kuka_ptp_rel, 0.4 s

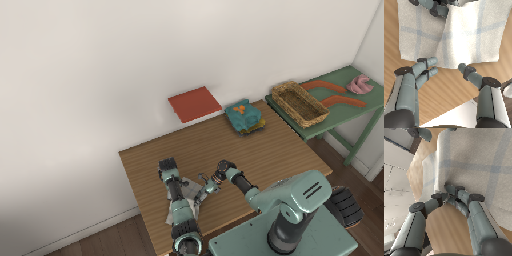R joints 24 -8 58 40 -85 46, 520 5 28, -7 73 -68, 66 -48 -58, 0, tips 0 -8 146, 12 4 147, -12 4 146. L joints 37 -15 56 -9 -94 -37, 592 88 67, -1 -6 -100, -70 72 -4, 39, tips 0 29 146, 12 -28 147, -12 -28 147. Torso joints 771. Base. Camera -91 284 1297, 62 -27 -74, -44 -90 -3

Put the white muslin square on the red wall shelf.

R: GRIP(0.2)
L: PTP_REL {A1 -0.19, A2 0.15, A3 -4.08, A4 -0.95, A5 4.82, A6 0.50}
